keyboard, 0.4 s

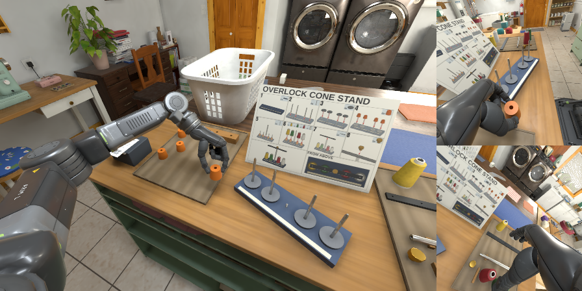R 468 223 168, 0 100 0, 43 0 90, 96, tips 15 -12 123, 21 106 124, 4 106 125, -13 107 122, -28 104 102. L -26 422 402, 4 88 -47, -100 0 -8, 16, tips 15 -26 124, 15 -69 125, 6 -43 64, -10 -41 57, -21 -41 52. Base. Head 25 35. Camera 1337, -2 63 77, 100 4 0

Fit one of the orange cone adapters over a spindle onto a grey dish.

L> d72 r28 s41 e8 x15 middle 0 -1 -1 ring -1 -1 -1
